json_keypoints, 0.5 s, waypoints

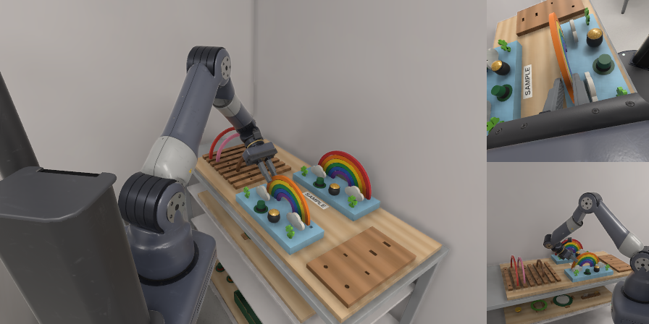R 436 -229 114, -59 -52 -62, -66 75 0, 18. Base. Camera -393 -279 640, 86 15 -49, 17 -99 -1
{"arm": {"points": [506.4, -167.0, 188.3, 448.1, -243.2, 113.8, 423.2, -214.8, 113.8]}, "base": [0.0, 0.0, 0.000]}

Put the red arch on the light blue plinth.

{"arm": {"points": [522.4, -145.5, 202.0, 467.5, -224.1, 127.4, 441.3, -196.8, 127.5]}}
